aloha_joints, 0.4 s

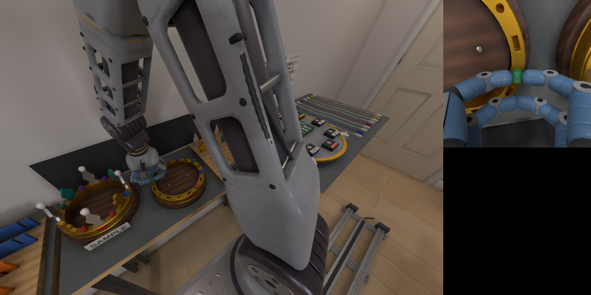R joints -18 20 125 -6 30 -55, 743 131 35, 11 -2 -99, 21 98 1, 10, tips 18 -12 130, 18 14 131, -18 6 130, -18 -5 131. Torso joints 344. Camera 301 139 487, 60 -46 -65, -61 -79 0
[-0.317, 0.355, 2.175, -0.103, 0.517, -0.953, 0.08, 0.018, -0.012, 0.130, 0.018, 0.014, 0.131, -0.018, 0.006, 0.130, -0.018, -0.005, 0.131, 0.344]

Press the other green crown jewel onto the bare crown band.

[-0.318, 0.363, 2.178, -0.105, 0.506, -0.950, 0.00, 0.018, -0.006, 0.127, 0.018, 0.004, 0.125, -0.018, -0.004, 0.124, -0.018, 0.005, 0.124, 0.344]
